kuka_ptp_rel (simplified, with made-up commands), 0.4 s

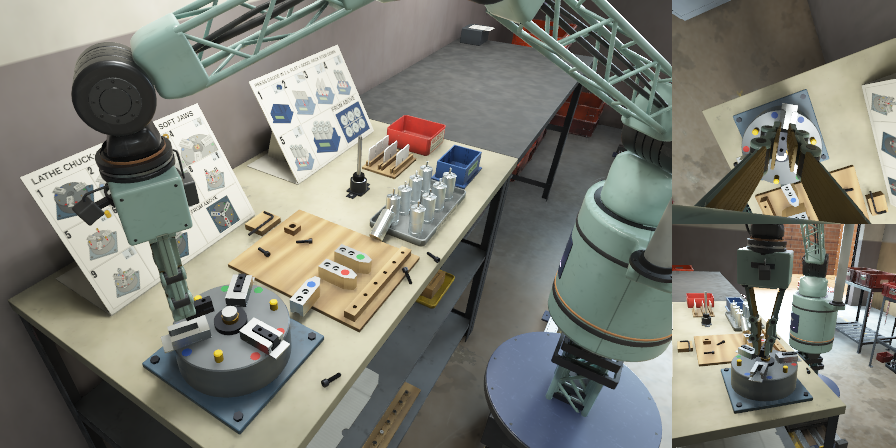R joints -56 54 57 0 71 -7, 592 822 168, -2 -3 -100, 89 -46 0, 12. Torso joints 77. Base. Camera 94 1133 701, 45 -67 -58, -83 -56 1

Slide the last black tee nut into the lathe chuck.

PTP_REL {A1 -0.01, A2 8.47, A3 -17.55, A4 0.00, A5 8.74, A6 1.80}
GRIP(0.2)
